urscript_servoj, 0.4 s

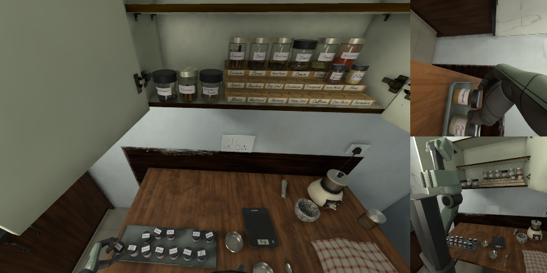R joints -103 25 45 -66 -74 46, 166 555 70, 72 -27 -64, 42 90 9, 41, tips 19 15 148, 20 97 150, 7 52 90, -13 48 79. Torso joints 771. Base. Head 24 38. Camera 109 35 1004, 72 32 -62, 40 -92 0
servoj([-1.8064, 0.4377, 0.7807, -1.1568, -1.2895, 0.7958])
rq_move(165)
set_thumb([0.019, 0.015, 0.148])
set_index([0.020, 0.097, 0.150])
set_middle([0.007, 0.052, 0.090])
set_ring([-0.013, 0.048, 0.079])
set_torso([0.771])
set_base([0.000, 0.000, 0.0000])
set_head([0.4150, 0.6640])

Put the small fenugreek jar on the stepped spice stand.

servoj([-1.8059, 0.4452, 0.7539, -1.1603, -1.2787, 0.8143])
rq_move(167)
set_index([0.020, 0.096, 0.150])
set_middle([0.007, 0.052, 0.089])
set_ring([-0.013, 0.049, 0.079])
